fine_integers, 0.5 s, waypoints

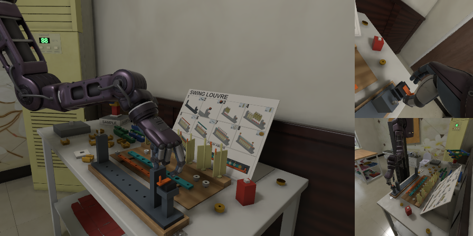R 313 -573 926, -1 0 -100, 26 -97 0, 36, tips 12 12 104, 20 61 106, 6 61 105, -9 36 48, -18 35 43. Base. Camera 34 -905 1143, 66 71 -23, 74 -68 2
31348,-57287,92589,-31105,-4135,116,3600,1235,1234,10442,1965,6124,10567,569,6065,10517,-851,3582,4786,-1847,3483,4345,0,0,0

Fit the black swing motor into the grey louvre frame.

30039,-57362,92655,-25778,-17830,79,3251,1228,1641,10439,1963,6157,10566,569,6147,10516,-845,3367,5404,-1765,3263,4957,1,1,-1
